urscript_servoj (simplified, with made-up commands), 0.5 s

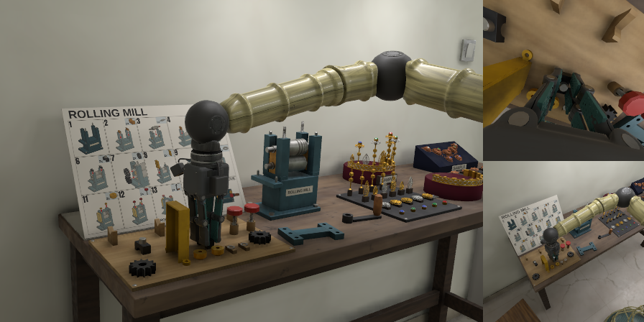R joints 101 35 71 93 99 78 -101, 805 -130 29, -1 0 -100, -41 -91 0, 18. Torso joints 540. Base. Camera 369 740 400, 37 -90 -22, -92 -39 4
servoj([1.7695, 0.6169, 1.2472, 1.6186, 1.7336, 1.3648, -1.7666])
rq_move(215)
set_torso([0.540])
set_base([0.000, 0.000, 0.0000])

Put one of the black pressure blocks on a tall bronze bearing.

servoj([1.8028, 0.6229, 1.2842, 1.6193, 1.7605, 1.4217, -1.7698])
rq_move(254)
set_torso([0.542])
set_base([0.000, 0.000, -0.0002])
